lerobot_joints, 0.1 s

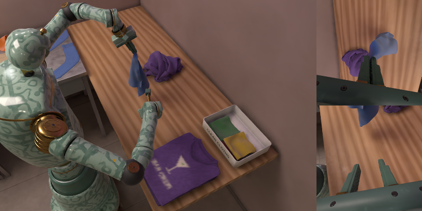R joints 71 50 -74 107 105 -61 -20, 491 -111 988, 19 63 -76, 98 -12 15, 40. L joints 114 36 -88 101 120 -100 -6, 532 125 1182, 37 -13 -92, -90 20 -39, 2. Torso joints 357. Base. Camera 191 -871 1984, 27 58 -77, 89 -45 -3
{"right_j1.pos": 70.6, "right_j2.pos": 49.6, "right_j3.pos": -74.0, "right_j4.pos": 106.9, "right_j5.pos": 105.2, "right_j6.pos": -61.5, "right_j7.pos": -20.0, "right_grip.pos": 36, "left_j1.pos": 113.8, "left_j2.pos": 35.7, "left_j3.pos": -88.4, "left_j4.pos": 100.7, "left_j5.pos": 120.2, "left_j6.pos": -99.9, "left_j7.pos": -6.1, "left_grip.pos": 2, "t1.pos": 357.4, "forward.pos": 0.0, "left.pos": 0.0, "turn_left.pos": 0.0}

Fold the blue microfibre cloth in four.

{"right_j1.pos": 70.6, "right_j2.pos": 49.6, "right_j3.pos": -74.0, "right_j4.pos": 106.9, "right_j5.pos": 105.2, "right_j6.pos": -61.5, "right_j7.pos": -20.0, "right_grip.pos": 36, "left_j1.pos": 115.3, "left_j2.pos": 33.4, "left_j3.pos": -90.3, "left_j4.pos": 99.9, "left_j5.pos": 119.8, "left_j6.pos": -103.9, "left_j7.pos": -8.0, "left_grip.pos": 0, "t1.pos": 357.4, "forward.pos": 0.0, "left.pos": 0.0, "turn_left.pos": 0.0}
